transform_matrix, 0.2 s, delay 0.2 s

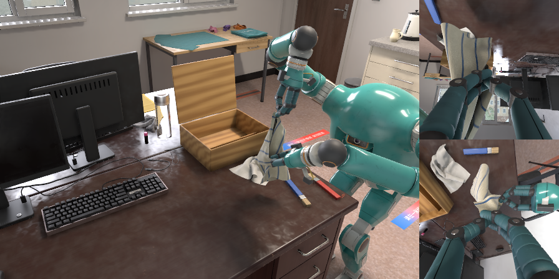R 550 -47 365, 25 0 -97, 28 96 7, 0, tips 0 -3 143, 12 -7 142, -12 5 146. L 605 5 226, 1 -82 -58, 100 1 1, 0, tips 0 -2 143, 12 -3 147, -12 -4 146. Base. Camera 1256 599 810, -48 -72 -51, -83 55 1
right matrix: -0.927 0.279 0.249 0.550 0.287 0.958 -0.003 -0.047 -0.240 0.069 -0.968 0.365; gripper: 0.000; thumb: 0.000 -0.003 0.143; index: 0.012 -0.007 0.142; middle: -0.012 0.005 0.146
left matrix: 0.000 1.000 0.012 0.605 0.577 0.010 -0.817 0.005 -0.817 0.007 -0.577 0.226; gripper: 0.000; thumb: 0.000 -0.002 0.143; index: 0.012 -0.003 0.147; middle: -0.012 -0.004 0.146
base: 0.000 0.000 0.000

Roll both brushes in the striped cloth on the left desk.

right matrix: -0.970 0.029 0.242 0.550 0.030 1.000 -0.002 -0.047 -0.242 0.006 -0.970 0.361; thumb: 0.000 0.019 0.128; index: 0.012 -0.019 0.134; middle: -0.012 -0.018 0.134
left matrix: -0.006 1.000 0.008 0.600 0.626 0.010 -0.780 0.021 -0.780 0.001 -0.626 0.233; thumb: 0.000 -0.026 0.126; index: 0.012 0.019 0.134; middle: -0.012 0.018 0.133
